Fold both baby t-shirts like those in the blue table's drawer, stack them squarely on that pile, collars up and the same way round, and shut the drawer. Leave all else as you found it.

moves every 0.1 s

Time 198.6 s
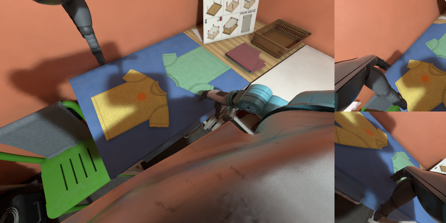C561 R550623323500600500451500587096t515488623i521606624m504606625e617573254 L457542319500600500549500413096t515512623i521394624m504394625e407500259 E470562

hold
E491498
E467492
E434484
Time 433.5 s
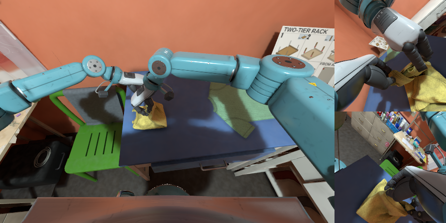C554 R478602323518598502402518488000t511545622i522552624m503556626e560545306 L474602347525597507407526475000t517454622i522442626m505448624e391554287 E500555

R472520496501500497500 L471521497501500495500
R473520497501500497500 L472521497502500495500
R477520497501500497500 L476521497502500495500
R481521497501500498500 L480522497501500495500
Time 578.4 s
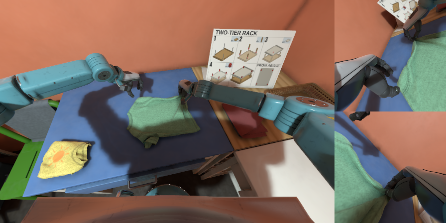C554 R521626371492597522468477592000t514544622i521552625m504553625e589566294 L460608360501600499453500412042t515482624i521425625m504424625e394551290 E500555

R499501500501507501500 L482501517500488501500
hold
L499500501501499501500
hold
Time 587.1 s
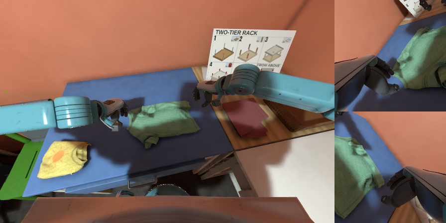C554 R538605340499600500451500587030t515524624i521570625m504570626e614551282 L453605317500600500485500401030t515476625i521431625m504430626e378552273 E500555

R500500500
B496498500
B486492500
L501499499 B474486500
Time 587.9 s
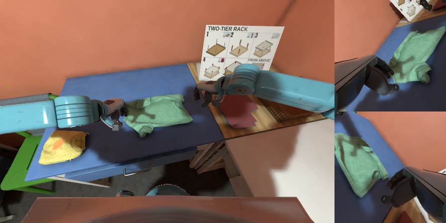C554 R538605340499600500451500587030t515524624i521570625m504570626e613551282 L453605318500600500486500401030t515476625i521431625m504430626e378553274 E500555

hold
hold
hold
hold
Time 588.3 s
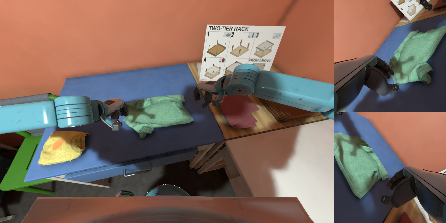C554 R538605340499600500451500587030t515524624i521570625m504570626e613551282 L454605317500600500486500401030t515476625i521431625m504430626e379552274 E500555

hold
R492509493502504501500t500498500i500502500m500501500 L513508495501494500500t501502500i500498500m500498500
R485517485503508501500 L527515490503487500500
R481522481503509501500m500501500 L535518487504484500500
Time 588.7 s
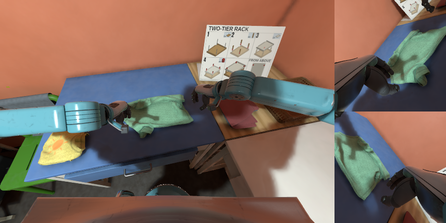C554 R536607338499600501454498589032t515523624i521571625m504570626e613554282 L457607316500600501491501400032t515476625i521430625m504429626e384558279 E500555

R481522482504509501500 L534518488505484501500
R480522482504510502500 L534518487505484501500
R482521483504509502500 L532517488504485500500e550531517
R489513489503506501500 L521511492502490500500e533518510
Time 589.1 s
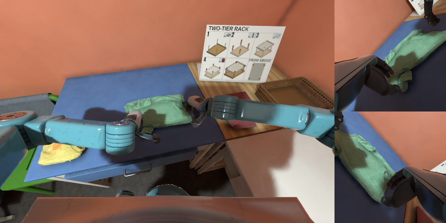C554 R527617330497600507468492594034t515522624i521571625m504571626e607564282 L472615310499600508517508402034t515477625i521429625m504428626e404572287 E500555

R495505496501502500500 L508504497501496500500
hold
R500500500 L499500500
hold
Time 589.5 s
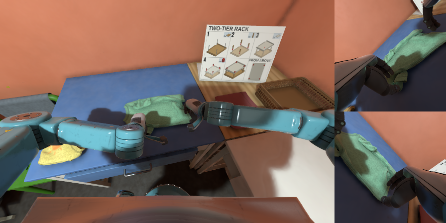C554 R526619329497600508470491595034t515522624i521571625m504571626e606566282 L474616310499600509520509402034t515477625i521429625m504428626e407574288 E500555

hold
R500510500 L499515500
R500520500 L498529500
R500525499 L499531499
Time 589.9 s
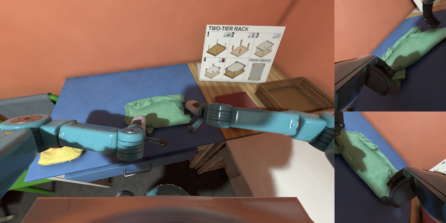C554 R526622329497600508470491595034t515522624i521571625m504571626e606568281 L474622310498600508520508402034t515478625i521429625m504428626e407576286 E500555

R500521500t500502500i500498500m500498500 L499523499t500498500i500502500m500503500
R500514501t500504499m500498499 L500513500t500495499m500502499e500502498
R500505503t500502500m500497500 L499505502t500496500m500502500
R500503504t500504500i500498500m500498500 L499503503t500496499i500501500m500501500
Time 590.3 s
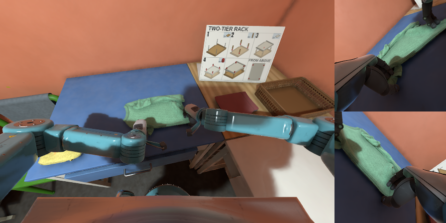C554 R526628330497600508470491595031t515523624i521570625m504569625e605570281 L474628310499600509520509402031t515476625i521430625m504430625e406577286 E500555

R500503505t501513497i500492498m500496499 L499503504t501488497i499506498m500504499
R500504505t502525493i500486496m500493497e498498503 L499503504t502477494i499513497m500507498
R500504506t502529491i499485495m500492497 L499503504t502476492i499514496m500508497
R499501505t503526490i499485495m500491497 L499502502t503475489i500518494m500509497
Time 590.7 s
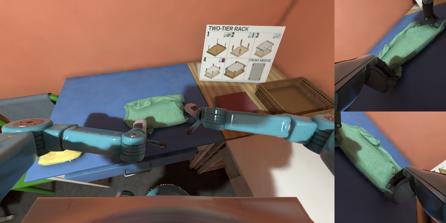C554 R526629331497600508470492595002t517542619i521557622m504562623e604569281 L474628311499600509520509402005t516458620i520439623m504437623e406577285 E500555

Ri499488496m500492498 Lt502482492i500515495m501508498
R500499502t502516493i500487496 L499501500i499515495
Rt502516493i500485495m501495499 Lt502483492i499516494m500507498
Rt503518492i500484494m501494499 Lt502481491i499517494m500508498
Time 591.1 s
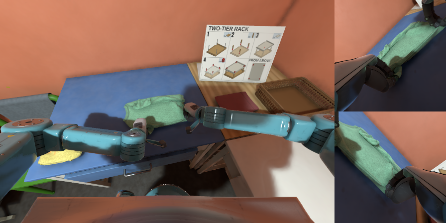C554 R526628332497600508470491595000t516545620i521557623m504556622e604569282 L474628311499600509520509402001t517456620i521441623m504440623e406577285 E500555

Rt502519491i499483493m500493499 Lt502480490i499518493m500509497
Rt502520490i498482492m500493498 Lt502479490
R500501500t502521489i498481492m500493497 Li500519492m500509496
hold
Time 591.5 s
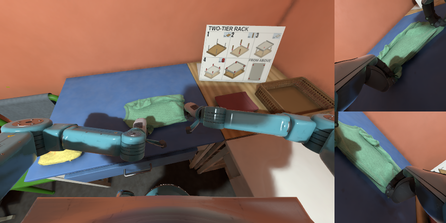C554 R526628332497600508470491595000t515545620i518557624m504553623e604569282 L474628311499600509520509402000t516456620i520441624m504441624e406577285 E500555

R500500500 L499501499t503478489i500520492m501510496
R501497500498499499500t504522489i501480491m501493497 L500496497498499500500
R501493500497498499500 L500491495497498500500t502477489
R501490501497498499500 L500487493496498500500i498520491m500510496
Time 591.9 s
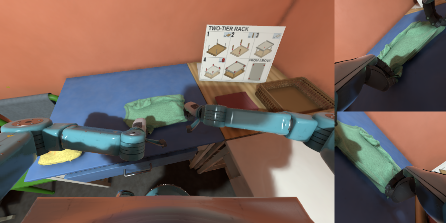C554 R526627332498600506468494595000t516545621i521557624m504553623e604568282 L473626310499600507522507403000t517456621i521441625m504442624e406577285 E500555

R501490501497498499500t503523488i499480491m501492497 L501486494496498499500t502476488
R501494501 L500491496i500521491
Ri499479491 Lm501510496
Rt503524488m500492496
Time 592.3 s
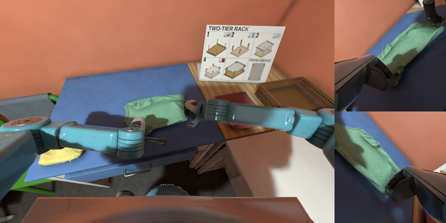C554 R526625332499600503466496594000t516545621i520556625m505552623e604566283 L473622308499600503523503403000t515456621i517441625m503443624e406576286 E500555

Lt504476487i503522490
Rt504525487i501479490m500492496 Lt504475487m501510495
Ri501478490
hold
hold
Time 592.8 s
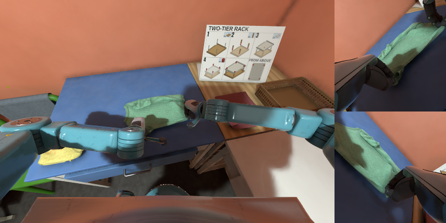C554 R526624332499600503467496594000t516544622i521556625m504552624e604566283 L473622308499600503523503403000t516456621i518441625m504443625e406576286 E500555

Rt503526487m501491496
R500499500 L500497501
R500497501499500499500t503526486i499478489 L500490502499501500500
R500495502498500499500t503526486i499477489m500490495 L499484504498501500500
R499494502497500499500 L498482505498502499500e496488506
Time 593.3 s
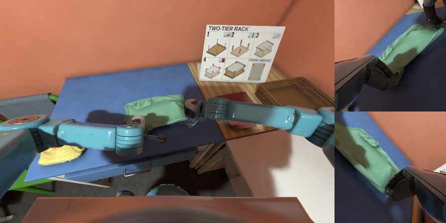C554 R527623332500600502467498594000t516545622i521556625m504552624e604565284 L473619309499600502522502403000t516456621i518441625m504443625e406575287 E500555

R499494503497499499500 L498483508497502499500e495486506
R498495506497500499500t503527486 L497484515497502499500e494485506
R498496509497500499500 L495484522497502499500
R498496510497500499500 L494485525496502500500
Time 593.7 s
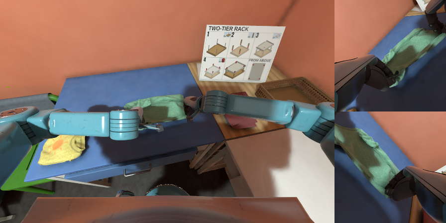C554 R526621334501600498466503594000t516545622i520556625m503552624e602563287 L472612315501600498520498402000t516456621i518441625m504443625e403569289 E500555

R498495510496500499500i499476489 L494487527496502499500
R498498511495500498500 L494493529495502499500
R498499513495500498500m501490495 L493497531495501499500
R497500513495500498500t503527485 L493499532494502499500
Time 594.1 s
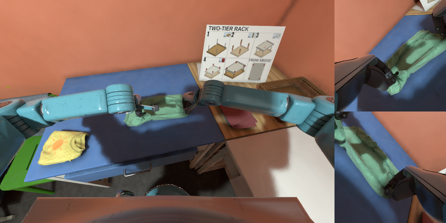C554 R525620339503600491466509594000t517545623i522555626m503550624e599561290 L470609326501600491517490402000t516456621i518441625m504443625e401564291 E500555

R497500512494500498500 L493500532494502498500
R497502512493500497500t503528485 L494505530494502498500
R497503512493500497500 L494510528493502499500e505495505
R498504511493500497500 L494512527492502499500e508495507
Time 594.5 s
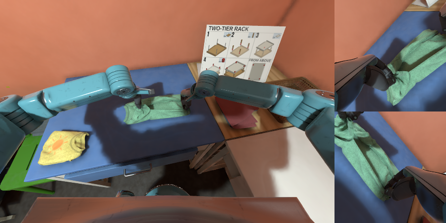C554 R524621343507598482467520592000t517545623i522555626m503550624e593560294 L467611338503598480514480403000t516456622i518441625m504443625e403562292 E500555

R498505511492500497500 L494514527492502499500
R498507510490500496500i497476488 L495521525490502498500
R497508509490500496500e479496510 L496525521490502498500
R498508505493500497500e484497507 L498524513492502499500
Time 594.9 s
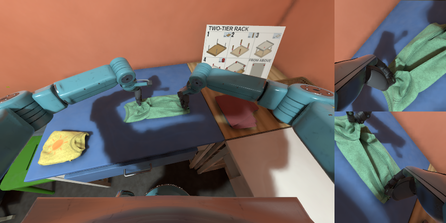C554 R523623347511595470468532589000t517545623i522555626m503550624e585559298 L465617347504595468511468406000t516456622i518441625m504443625e408562295 E500555

R499506503496500499500 L499518506496501500500m500510495
L500510501
L499503500500500500500
hold
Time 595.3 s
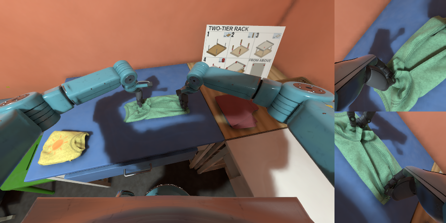C554 R523625348512593465468537587000t517545623i522555626m503550624e582559299 L465623349504593463509462408000t516456622i518441625m503444624e411564296 E500555

hold
L500500500
hold
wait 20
R500502506496500498500 L500502499498500500500
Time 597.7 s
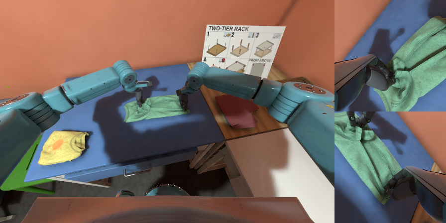C554 R523625348512593465469537587000t517545623i522555626m503550624e582559299 L465623349504593462510462408000t516456622i518441625m503444624e410564296 E500555

R499503510493500497500i497477489 L501503499497500499500t503475487i501522491
R498502509494500498500t502520490i497483492m502495497 L500502501497500499500t502482492i502517494m501507497
R499500506t500505498i499493497m502501500 L500501502t499498499i499506498m501500499
R500499504t500489501i501505499m501510501 L500499503t498510502i496497500m501494501
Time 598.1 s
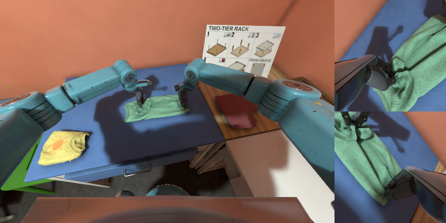C554 R523625351515590458470544584000t515545623i519556626m503551624e576558301 L465624349504591459509459409000t516457622i523443625m504444624e412564296 E500555

R499499504t500491502i502501500m501506501 L500499503i498497500m501495501
R499499504t499486502i501506500m500511501 L499499504t499515502i499491500m500491501
R499499504501500500500t499490501i500507500m500508501 L499500504501500500500t499509502i499494501m500494501
R498499506505500502500i500506500 L499499506505500501500t500505500m500497500
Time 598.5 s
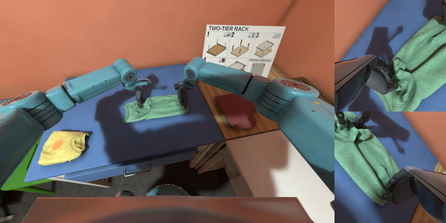C554 R522625352514590459470543585018t515530625i521562625m504563625e575558301 L465624351504592460509460409021t515472625i521435625m504435625e412563296 E500555

R498498510510500503500t500498500 L498498508508500501500
R498498511512500504500 L497498509510500501500t500499500
R498496511512499505500t500499500i500502500m500501500 L498496508511501501500t500501500i500499499m500499500
R499486508511497504500 L498487506510502501500
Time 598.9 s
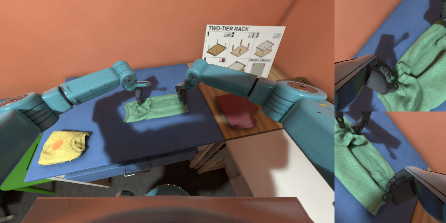C554 R521624358509596475467527590021t515529624i521565625m504565626e579559300 L464622355503597474509474404022t515472624i521435625m504435625e410564295 E500555

R501475504509495504500i500501500 L498478503509504501500i500499500
R501468502508493504500 L498472502509504501500
R501469501507493503500e517486498 L498473501508504501500e488488498
R500480501505496502500 L499483501505503500500
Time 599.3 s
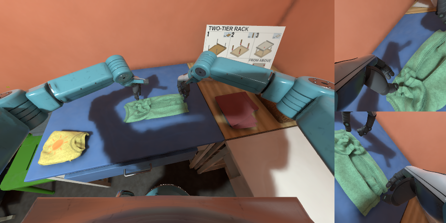C554 R522613359507599486458515590022t515528624i521566625m504565626e586555299 L463613356500599485504485401023t515472624i521434625m504434625e405560294 E500555

hold
hold
L500500500
hold
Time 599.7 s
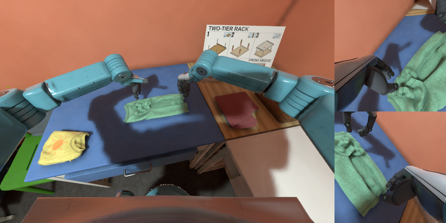C554 R521611359506599488457514589022t515528624i521566625m504565626e587554299 L463611357501599486503486401023t515472624i521434625m504434625e404559294 E500555

B504499500
B515496500
B527492501
R501502503 B530490501
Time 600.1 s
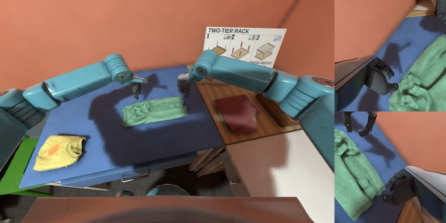C554 R521611359506599488457514589022t515528624i521566625m504565626e587554297 L463611357501599486503486401023t515472624i521434625m504434625e404559292 E500555

B522493500
hold
L499498497
hold
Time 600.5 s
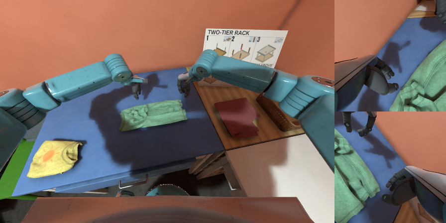C554 R522611359506599488457514589022t515528624i521566625m504565626e587554300 L463611357501599486503486401023t515472624i521434625m504434625e405559295 E500555

hold
hold
hold
R488497491501493501500t500499500i500501500m500501500 L495498496501506500500t500502500i500498500m500498500
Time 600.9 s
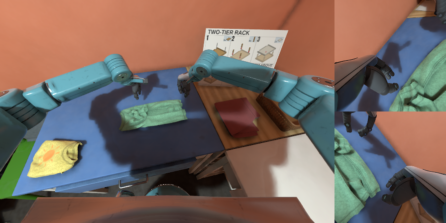C554 R521611359506599488457514589022t515528624i521566625m504565626e587554299 L463611357500599486502486401023t515473624i521434625m504434625e404559294 E500555

R476495483501487501500t500497500i500503500m500503500 L491496493503513499500i500497500m500497500
R469494479501484501500 L487495492503516499500t500502500
R468494480501483501500 L487494492503516499500
R469494480501483502500 L488494492503516499500
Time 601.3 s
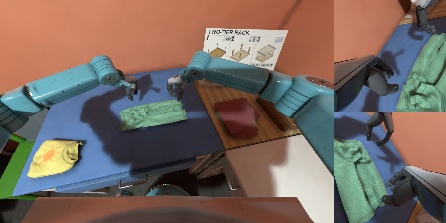C554 R509609351507599491437511577028t515525624i521568625m504568626e584554300 L458609353499600491480491402028t515475624i521431625m504431625e396558289 E500555

R470494479501483502500 L488495492503516499500
R470494479502484502500 L488495492503516499500
R470494479502484501500e487497505 L488495492503516499500
R470494479501483501500 L488495492503516499500
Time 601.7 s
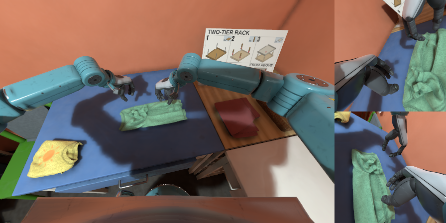C554 R496606342506600495420508560028t515525624i521568625m504568626e580554301 L453607350499600496458496409028t515475624i521431625m504431625e388556283 E500555

R469493480501483502500 L488495491503516498500
R469494480501484502500 L487495492503516498500
R470495480501484502500t500498500i500502500m500502500 L488495492502517499500t500503500i500497500m500497500
R468497481501483502500t500497500i500503500m500503500 L490496493502517499500
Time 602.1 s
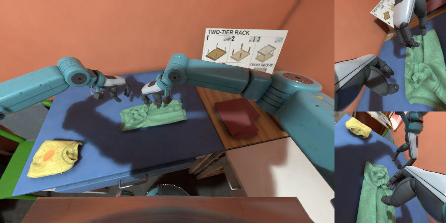C554 R483604334505600498408505540030t515524624i521570625m504569626e573554303 L448605347500600500437500422031t515476624i521430625m504430625e382554278 E500555

R465499482500483502500 L491498495501517498500
R462500483500483501500i500501500 L491499496501517498500
R462500484500484501500 L492499496501517498500
R463500484500484502500 L492499496502518498500e497497497
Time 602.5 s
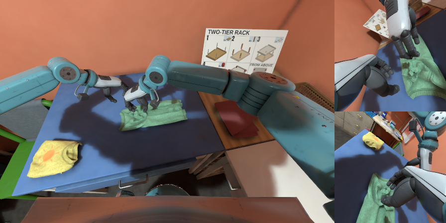C554 R468604327504600499401504517034t515523624i521571625m504571626e560555304 L445604345503600501421503439034t515477624i521428625m504429625e380553275 E500555

R463500483500483502500e466498498 L492499495502518498500
R463500483500483502500e464492498 L492498496501517498500
R463500484500483502500e462491496 L492499496501517497500
R463501484500483502500 L492499496501518497500
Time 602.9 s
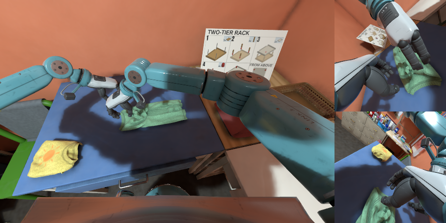C554 R452604321501600499400501492034t515523624i521571625m504571626e545553303 L441604344508600502408508461034t515477624i521428625m504429625e379553274 E500555

R465500485501484502500 L493499496502517498500
R478500490501490501500 L496499497501511499500
R492500496
R500500500
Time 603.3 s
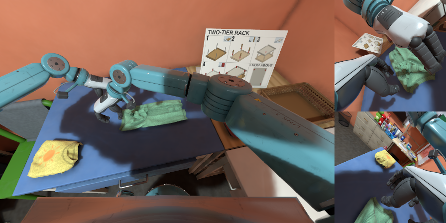C554 R444604317500600500402500480034t515523624i521571625m504571626e534553300 L440603343509600502404510474034t515477624i521428625m504429625e380554275 E500555

hold
hold
hold
R500501500 L500501500
R500506500e499517498 L500507500e501516499
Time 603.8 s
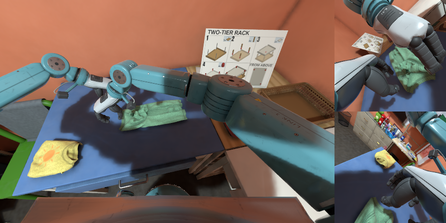C554 R444604317500600500402500480034t515523624i521571625m504571626e534553300 L440604343509600503404510473034t515477624i521428625m504429625e380554275 E500555

R500515500499500500500e498536497 L500516500e503534499
R500523501e497547496 L500524500499500500500e504545499
R500526502e496547496 L500527501e505545500
R500525500e496543497 L499525500e504542500
